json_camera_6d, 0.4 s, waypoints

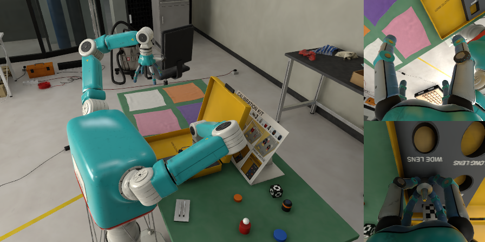R 79 211 1314, 1 83 56, 41 -51 75, 24, tips 0 -20 123, 20 0 124, 0 18 123, -17 0 123. L -172 -225 1402, 1 83 56, 52 47 -71, 126, tips 0 73 123, 73 0 123, 0 -73 123, -73 0 123. Base. Camera 952, -1 -83 -56
{"right": {"position": [0.079, 0.211, 1.314], "rotation": [-0.912, -0.226, 0.344, 0.411, -0.514, 0.753], "gripper": 0.024, "thumb": [0.000, -0.020, 0.123], "index": [0.020, 0.000, 0.124], "middle": [0.000, 0.018, 0.123], "ring": [-0.017, 0.000, 0.123]}, "left": {"position": [-0.172, -0.225, 1.402], "rotation": [0.856, -0.292, 0.426, 0.517, 0.474, -0.713], "gripper": 0.126, "thumb": [0.000, 0.073, 0.123], "index": [0.073, 0.000, 0.123], "middle": [0.000, -0.073, 0.123], "ring": [-0.073, 0.000, 0.123]}, "base": [0.000, 0.000, 0.000]}

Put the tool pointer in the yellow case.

{"right": {"position": [0.078, 0.211, 1.314], "rotation": [-0.912, -0.225, 0.344, 0.411, -0.513, 0.753], "gripper": 0.028, "thumb": [0.000, -0.022, 0.123], "index": [0.023, 0.000, 0.124], "middle": [0.000, 0.021, 0.123], "ring": [-0.020, 0.000, 0.123]}, "left": {"position": [-0.173, -0.225, 1.402], "rotation": [0.856, -0.293, 0.426, 0.517, 0.474, -0.713], "gripper": 0.126, "thumb": [0.000, 0.073, 0.123], "index": [0.073, 0.000, 0.123], "middle": [0.000, -0.073, 0.123], "ring": [-0.073, 0.000, 0.123]}, "base": [0.000, 0.000, 0.000]}
